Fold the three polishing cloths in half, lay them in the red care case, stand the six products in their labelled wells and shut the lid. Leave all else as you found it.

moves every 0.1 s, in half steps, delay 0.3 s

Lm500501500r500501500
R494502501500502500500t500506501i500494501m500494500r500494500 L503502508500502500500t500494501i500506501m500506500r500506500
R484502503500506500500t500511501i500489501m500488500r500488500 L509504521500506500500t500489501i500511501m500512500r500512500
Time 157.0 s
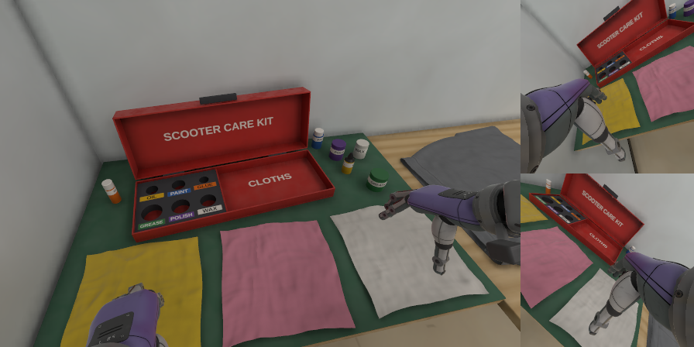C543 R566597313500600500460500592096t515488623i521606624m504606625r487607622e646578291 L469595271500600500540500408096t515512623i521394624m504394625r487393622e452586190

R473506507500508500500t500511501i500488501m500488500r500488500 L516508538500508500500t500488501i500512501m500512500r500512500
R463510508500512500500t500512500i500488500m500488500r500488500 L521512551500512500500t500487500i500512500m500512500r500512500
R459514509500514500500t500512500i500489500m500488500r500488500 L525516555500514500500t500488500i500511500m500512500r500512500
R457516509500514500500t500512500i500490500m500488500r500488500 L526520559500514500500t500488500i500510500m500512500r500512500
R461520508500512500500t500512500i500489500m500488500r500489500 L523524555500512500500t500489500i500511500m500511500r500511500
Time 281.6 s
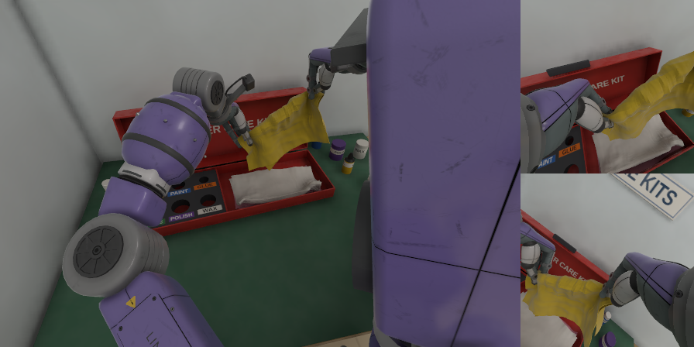C543 R530567389487595527461470587000t511551618i520540621m502559625r487547622e611565367 L493594383544590502524490404000t513461624i522451625m503452626r487453622e456576291

R504524510498500498500 L491490493507496519500
R504528510498500498500 L491492493507496519500
R501530508496500499500 L493494495507496519500
R499530508e510508498 L495496497505498519500
R499530508498500498500 L495500497505498519500
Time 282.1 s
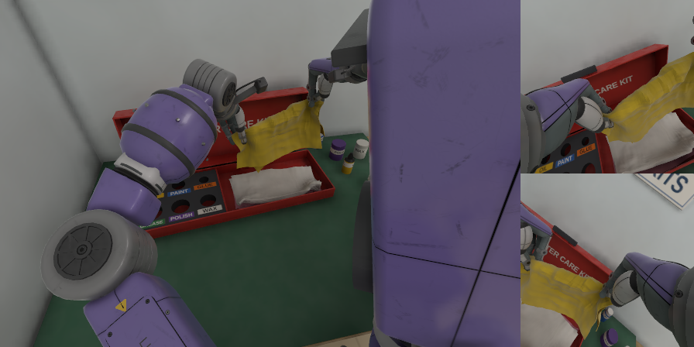C543 R531573391489596525461472588000t511551618i520540621m502559625r487547622e613569367 L489592381528596508529500404000t513461624i522451625m503452626r487453622e455570288

R499530508498500498500 L496500499505498517500
R499532508496500499500 L496500501505498517500
R499530508 L496500501507498515500
R497532507498500498500 L496502501507500515500
R497530507498500498500 L494504503504500513500
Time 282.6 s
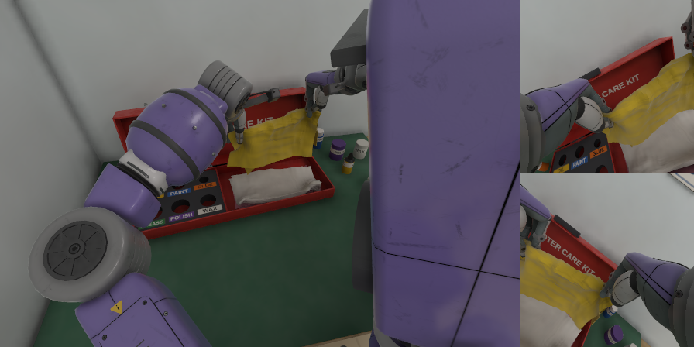C543 R531581393490597522460475588000t511551618i520540621m502559625r487547622e615572367 L487591381511598514530510405000t513461624i522451625m503452626r487453622e455567287

R497530507496500499500 L497504505504500513500
R499526506 L499504504504500512500
R501520504 L500504502503500508500
R500514502 L500504502503500506500
R498508502
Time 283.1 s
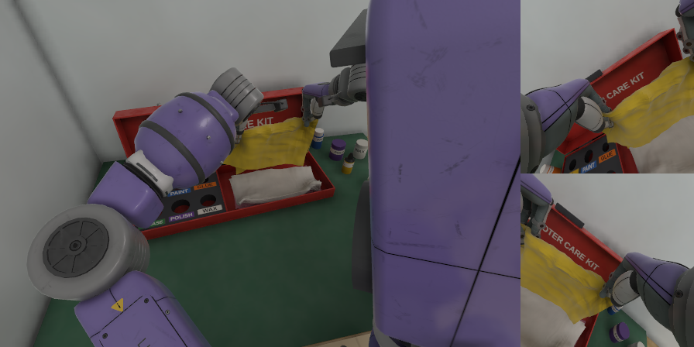C543 R531589395491598519460479589000t511551618i520540621m502559625r487547622e616575367 L486592382498598519529519406000t513461624i522451625m503452626r487453622e455566286

hold
R500500500
hold
hold
hold
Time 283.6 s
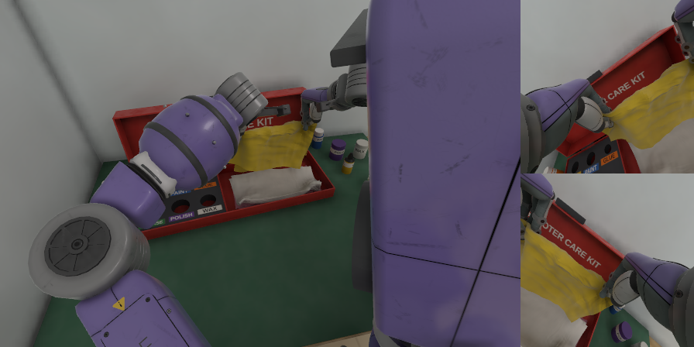C543 R531592396491598519460479589000t511551618i520540621m502559625r487547622e616576367 L486592382494598520528521406000t513461624i522451625m503452626r487453622e455566287

hold
hold
hold
hold
hold
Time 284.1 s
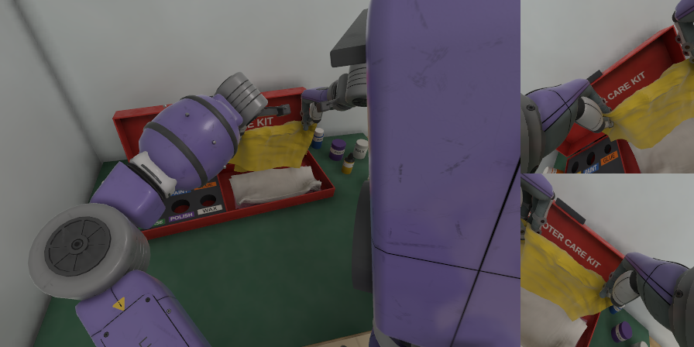C543 R531592396491598519460479589000t511551618i520540621m502559625r487547622e616576367 L486592382494598520528521406000t513461624i522451625m503452626r487453622e455566287

B497500500
B488500500
B473501500
R503496495500500500500 B459502500
B447502500
B442501500
B440501500
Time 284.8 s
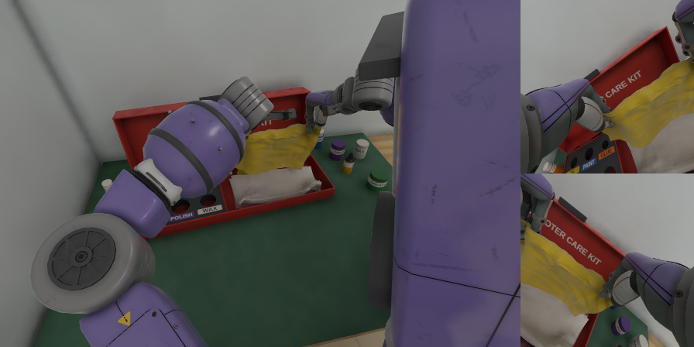C543 R534593391491598519460479589000t511551618i520540621m502559625r487547622e619576363 L489593377495598520528521406000t513461624i522451625m503452626r487453622e458566283

B444502499
B453502499
B466501500
B483500500
hold
